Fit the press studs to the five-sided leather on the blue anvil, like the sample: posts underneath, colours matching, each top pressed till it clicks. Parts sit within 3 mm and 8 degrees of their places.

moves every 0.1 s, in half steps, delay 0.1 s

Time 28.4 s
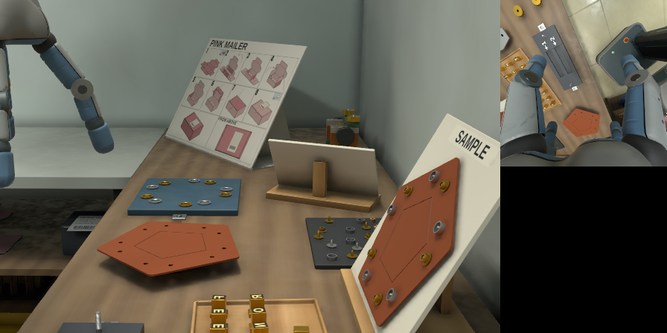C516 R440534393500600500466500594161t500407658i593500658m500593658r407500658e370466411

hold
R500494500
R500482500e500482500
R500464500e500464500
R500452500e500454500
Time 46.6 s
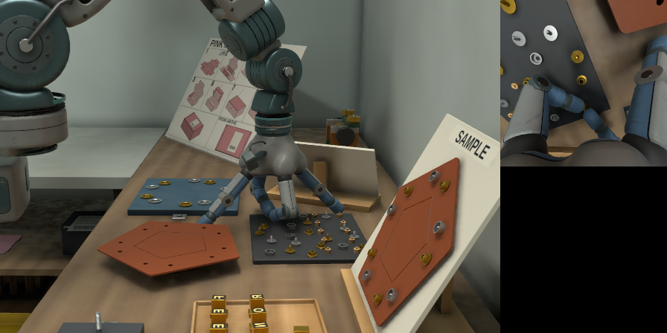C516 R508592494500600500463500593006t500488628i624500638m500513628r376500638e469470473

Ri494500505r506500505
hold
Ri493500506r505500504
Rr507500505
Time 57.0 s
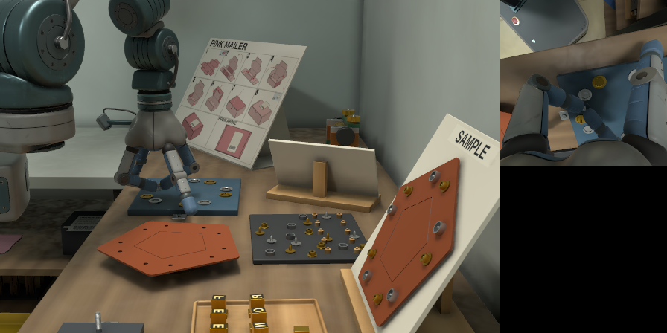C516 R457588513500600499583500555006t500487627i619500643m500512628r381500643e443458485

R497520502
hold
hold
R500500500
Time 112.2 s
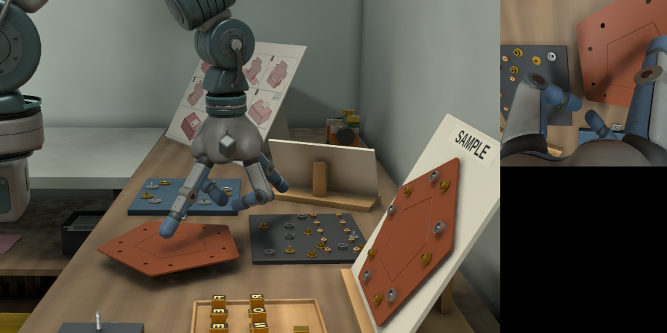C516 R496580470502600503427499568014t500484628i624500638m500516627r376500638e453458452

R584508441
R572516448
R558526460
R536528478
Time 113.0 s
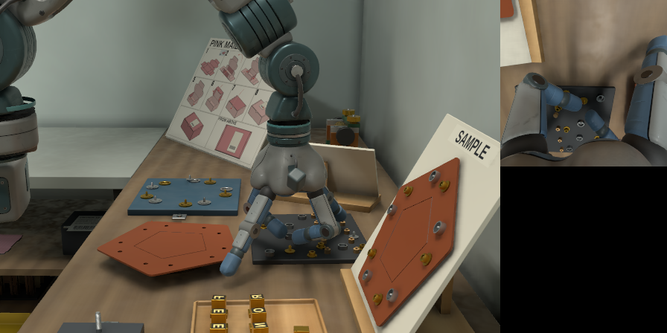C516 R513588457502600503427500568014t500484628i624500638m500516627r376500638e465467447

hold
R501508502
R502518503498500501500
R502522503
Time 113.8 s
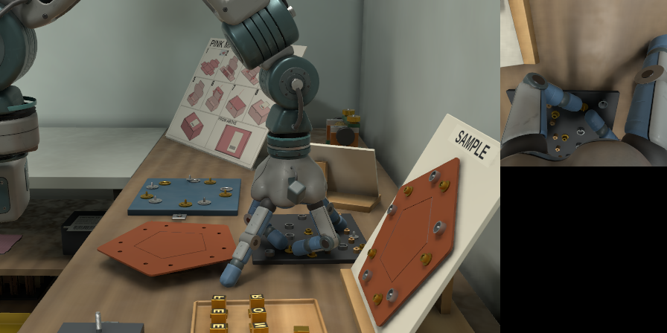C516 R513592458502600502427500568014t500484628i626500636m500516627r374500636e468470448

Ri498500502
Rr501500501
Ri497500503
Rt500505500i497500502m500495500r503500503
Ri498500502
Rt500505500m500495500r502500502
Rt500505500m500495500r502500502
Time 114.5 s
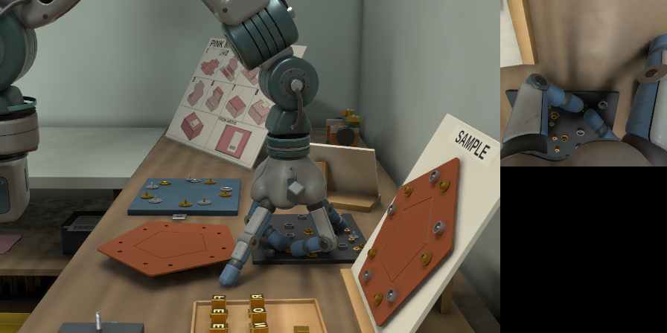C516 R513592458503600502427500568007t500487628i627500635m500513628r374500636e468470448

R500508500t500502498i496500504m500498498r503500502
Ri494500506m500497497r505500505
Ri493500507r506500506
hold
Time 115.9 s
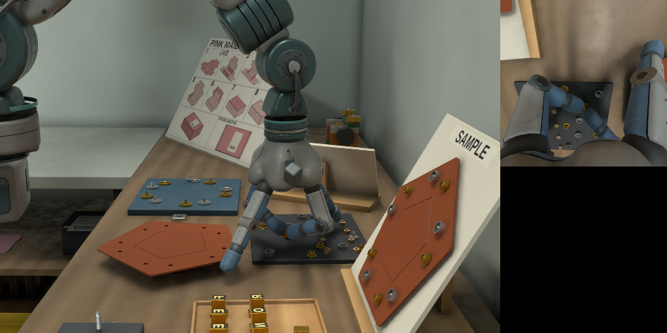C516 R510583461503600502427500568006t500488628i619500643m500513628r382500643e461463449

R434476574r499500499
R430486576
R431494578499498503500
R432498580
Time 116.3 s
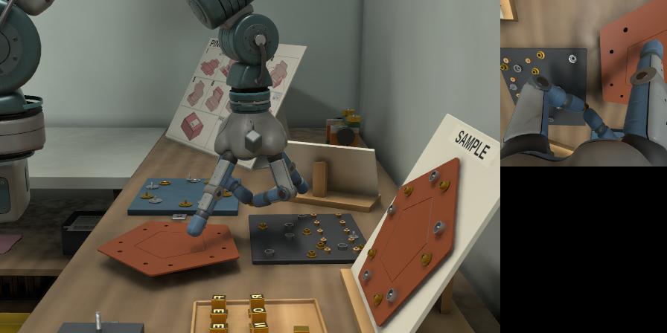C516 R498579474503600502427501568006t500488628i619500643m500513628r381500643e454458455

R433502581
R437502584
R440500585e481498543
R443500587e482502545
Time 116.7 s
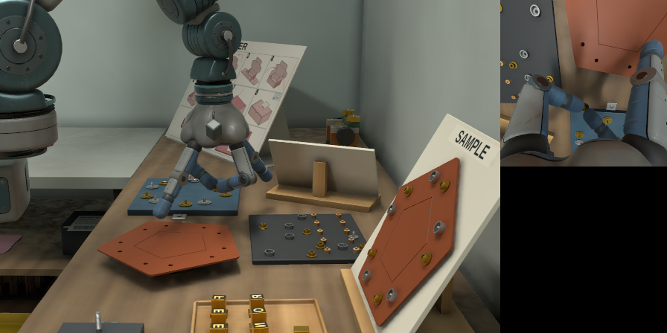C516 R484578492502600501427501568006t500488628i619500643m500513628r381500643e449455464

R443500587499500503500
R448500591
R451500592
R452502594500498500500
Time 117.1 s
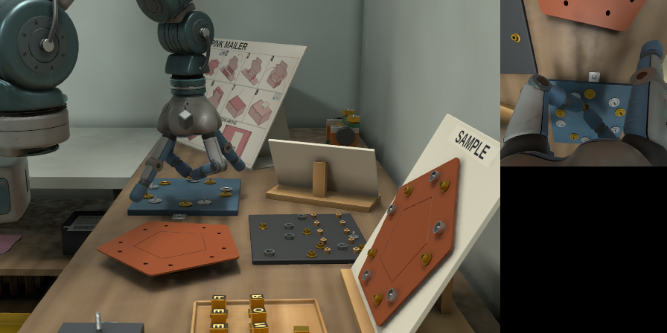C516 R472578510501600500427500568006t500488628i619500643m500513628r381500643e445456475

R455504595
R456510594
R457522586
R464534578501498502500
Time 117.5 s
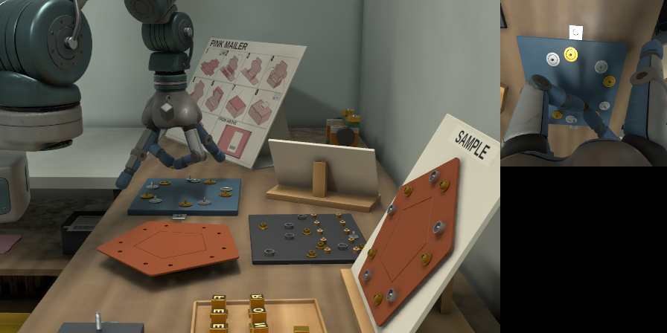C516 R462580532501600500426501567006t500488628i619500643m500513628r381500642e443459494

R476544555
R486546528e505534541
R494534510500500500500
R498518501
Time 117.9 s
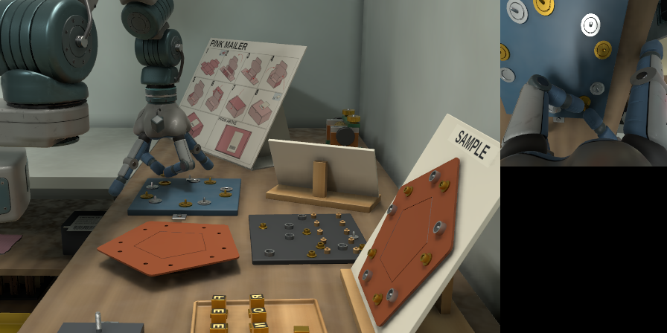C516 R457589543500600499426501567006t500488628i619500643m500512628r381500642e443465504

R500508500
R502502499
hold
hold
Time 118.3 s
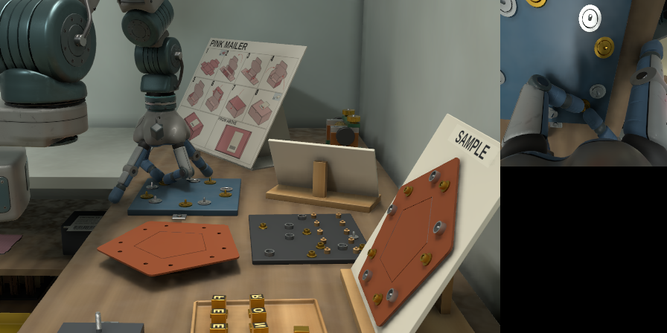C516 R457591542500600499426501567006t500488628i619500643m500512628r381500642e443466504

Rt500501500
Rt500501500m500499500
Rt500499500m500501500
Rt500496499m500504500
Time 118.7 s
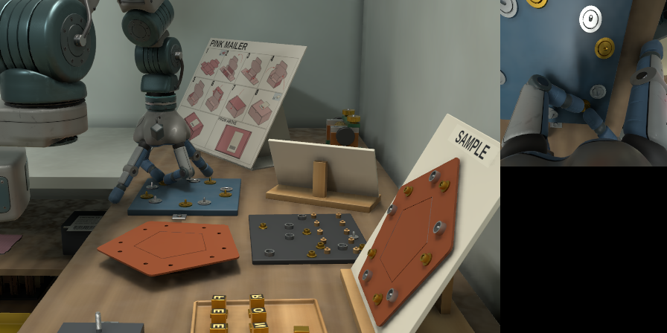C516 R457591542500600500426501567006t500488628i619500643m500512628r381500642e443466504

hold
Ri502500498r498500498
Ri503500497r497500497
R500494500i504500496r496500497
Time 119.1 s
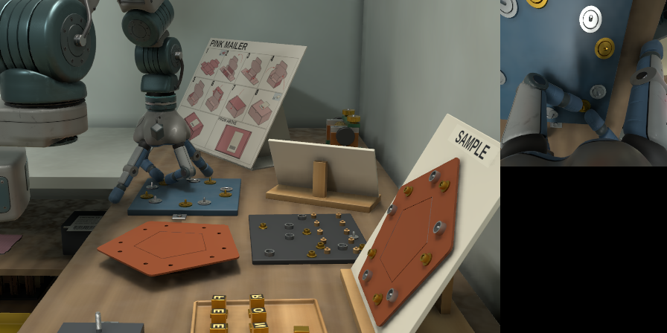C516 R457591542501600500426501567014t500484627i619500642m500516628r380500642e443466504

R500488500500502500500r497500497
R500478500500508500500i503500498
R504472503500516500500
R515470506500524500500r499500499
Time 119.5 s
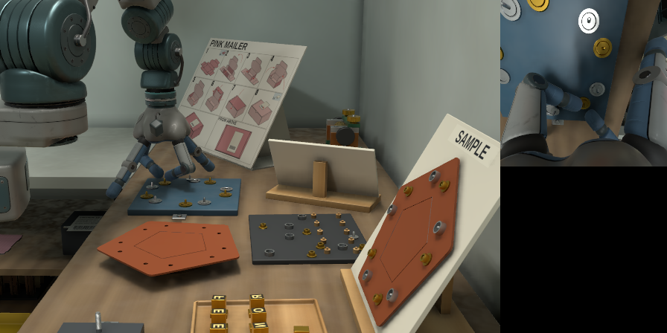C516 R457588543501600500427501569014t500484627i623500639m500516628r377500639e443464503

R526472510501530502500
R536484512501532502500
R539494512500532500500
R537502513500534500500
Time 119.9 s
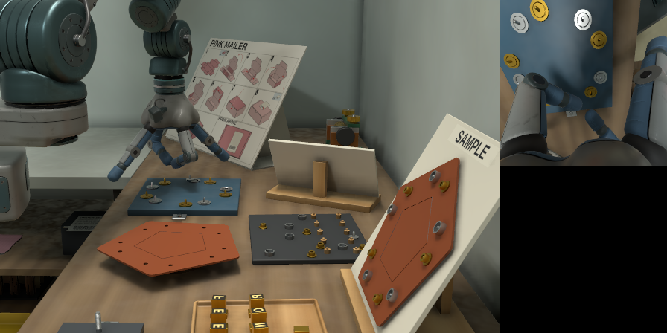C516 R463583545500600500445500584014t500484627i624500638m500516628r376500638e446463501

R529504511500532500500
R520504507500526500500
R512502505500520500500
R505502502500512500500
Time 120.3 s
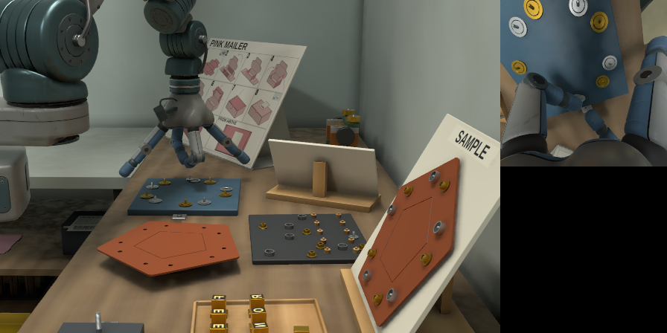C516 R468583547500600500465500593014t500484627i624500638m500516628r376500638e448465503

hold
hold
R500510500500498500500
R500522500500496500500
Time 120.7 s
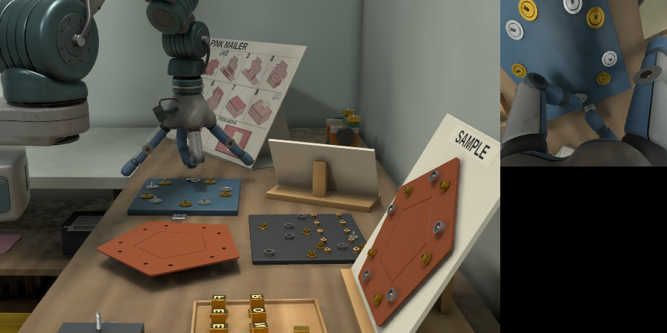C516 R469583547500600500468500595014t500484627i624500638m500516628r376500638e448465503

R500528500
R500528500
R502520499
R502512499
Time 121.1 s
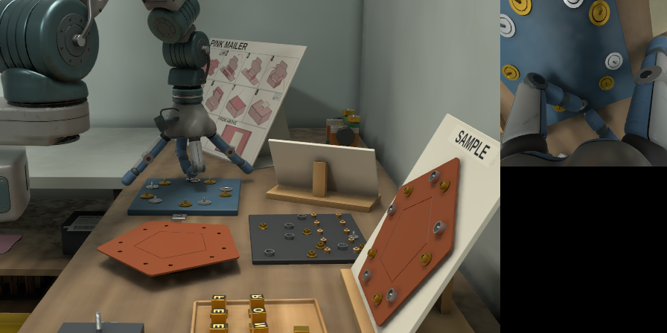C516 R469589547500600500466500594014t500484627i624500638m500516628r376500638e450468506

hold
R500502500
hold
hold
Rt500505500m500495499
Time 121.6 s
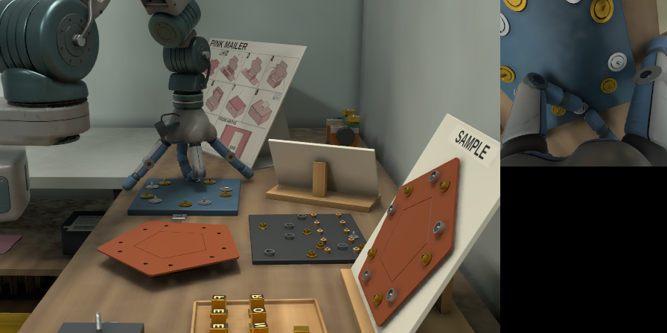C516 R469590547500600500466500594014t500484627i624500638m500516628r376500638e450468507

hold
Rt500505500m500495500
Rt500505500m500495500
Rt500501499m500498498r501500500
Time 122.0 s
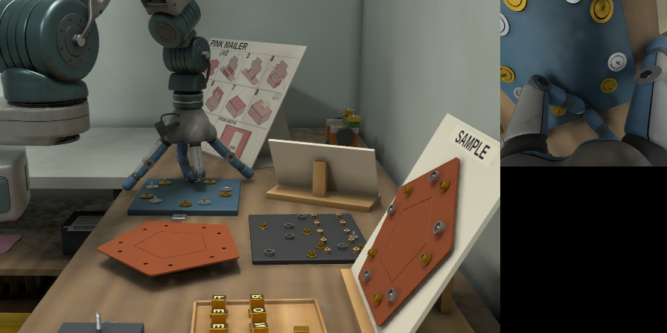C516 R469590547500600500466500594006t500488629i624500638m500513629r376500638e450468506

Rt500501498i497500502m500498497r503500503
Ri496500504r505500504
Ri495500505r507500506
Ri493500505r507500505
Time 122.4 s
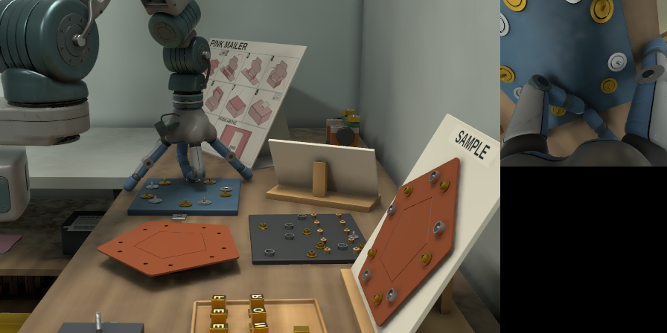C516 R469590547500600500466500594006t500488628i620500641m500513628r380500642e450468507

Ri496500503r507500505
hold
R500498500t500501499i495500503r504500503
R500496500i496500503r503500502
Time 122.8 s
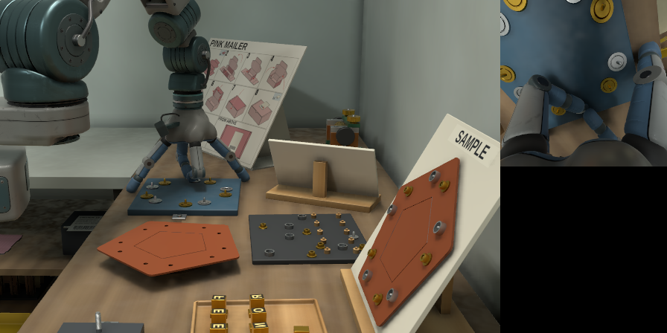C516 R469590547500600500466500594006t500488628i616500644m500513628r385500645e450468506

R500492500i497500502r502500501
R503488501500512500500r500500501
R507488501500526500500i501500499r499500499
R511494499500532500500r498500499
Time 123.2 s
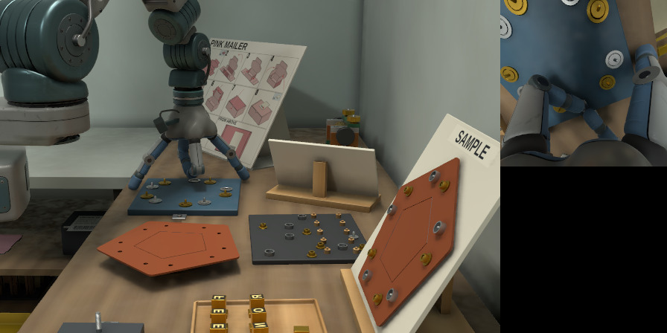C516 R470588547500600500475500597006t500488628i613500647m500513628r386500647e450467506

R512502500500530500500i502500499r498500498
R507508501500520500500m500499498r496500496
R503512501r496500497
R500510500m500499499r500500499
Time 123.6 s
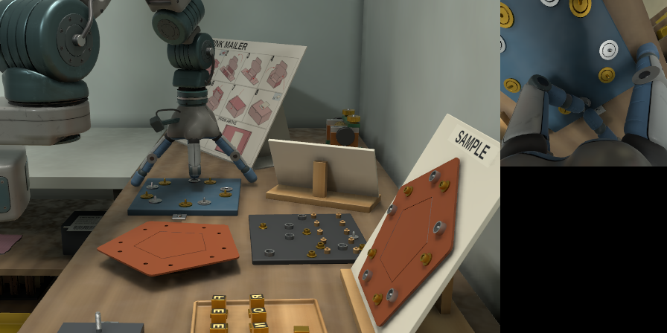C516 R471589547500600500490500599006t500488628i615500646m500513627r383500644e451468506

R500508500i501500499r501500501
hold
hold
hold
Rt500500499
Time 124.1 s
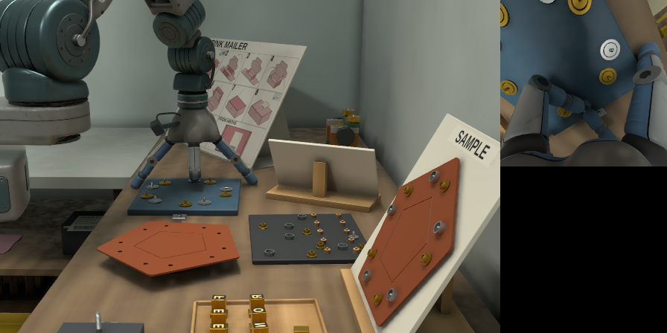C516 R471590547500600500489500599006t500488628i616500645m500513627r384500645e451469507

Rt500499500m500500499
Rt500498500m500502500
Rt500497500m500503500
hold
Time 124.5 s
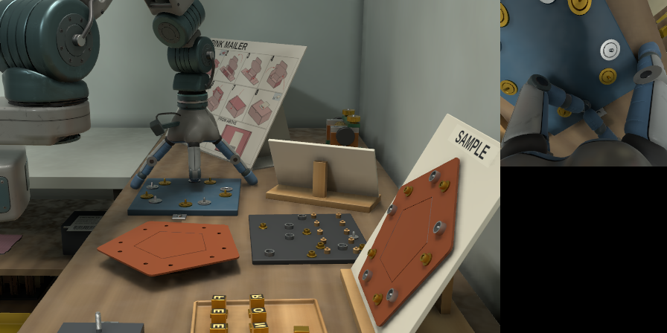C516 R471590547500600500489500599007t500487627i616500645m500513627r384500645e451469507

hold
R500496500
R500486500
R497472495t500499500i501500499r499500499
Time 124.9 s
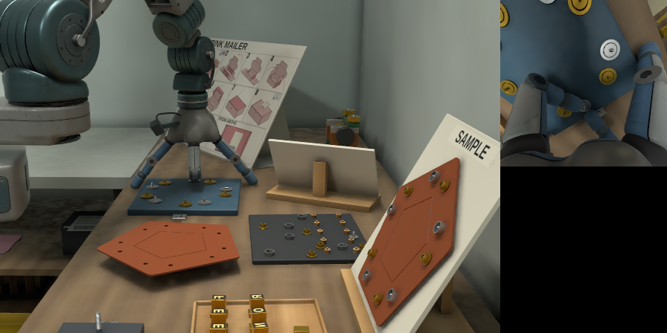C516 R471590547500600500489500599012t500485627i616500645m500516627r384500645e451468507

R494460485i504500497r495500496
R488458466500506500500i506500495r494500495
R480464445500514500500i506500495r494500495
R474474430500522500500i505500496
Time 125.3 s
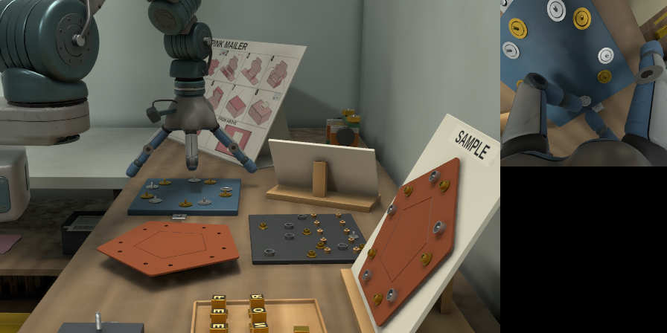C516 R470583544500600500491500600013t500484627i619500642m500516627r380500642e448463501

R473482423498532501500r497500498
R473490423498538501500
R473496423498540501500e480482440
R474498421500540500500
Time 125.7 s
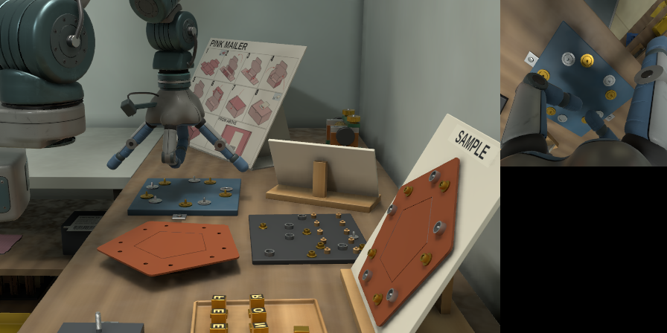C516 R464579526501600500516500599013t500484627i624500638m500516627r377500639e443456485

R479498418500540500500
R489500419499538503500
R503502420499538503500e493492442
R520500422498540501500e494504437
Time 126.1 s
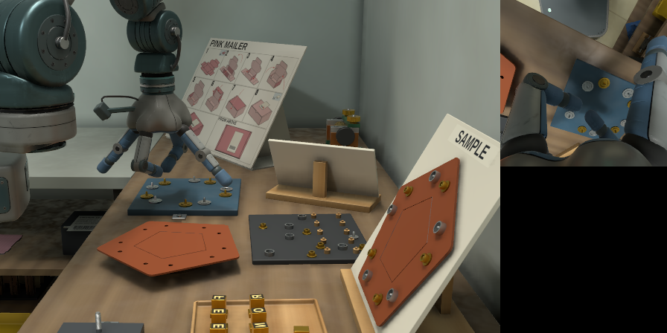C516 R460578509500600500544500590013t500484627i624500638m500516627r376500639e440453473

R537498427500540500500
R551500437500540500500
R564502450500538500500
R571500460498538501500
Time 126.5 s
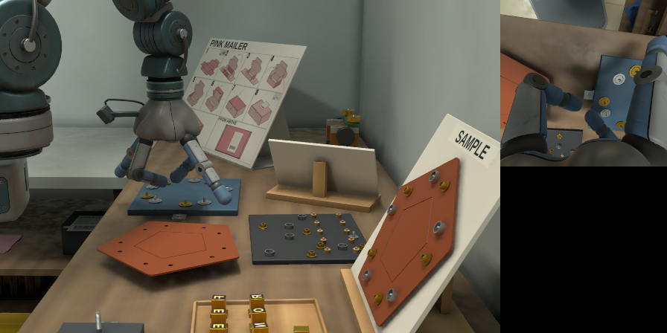C516 R469578494500600500569500573013t500484627i624500638m500516627r376500639e442454463

R576500464500540500500
R578500472500540500500
R579500476499540498500
R580500478499540498500
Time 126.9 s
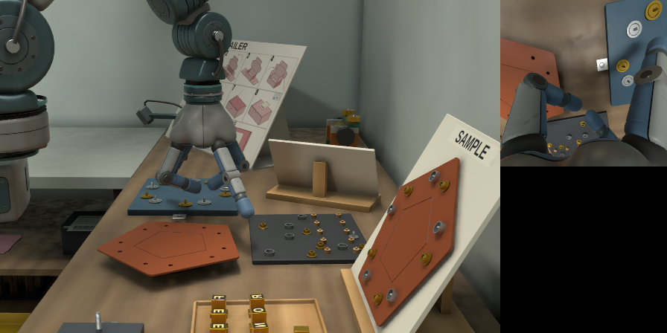C516 R485578487499600500587501550013t500484627i624500638m500516627r376500639e450457461

R580500478499540498500
R581500477500538500500
R580500478500538500500
R580500478499540498500
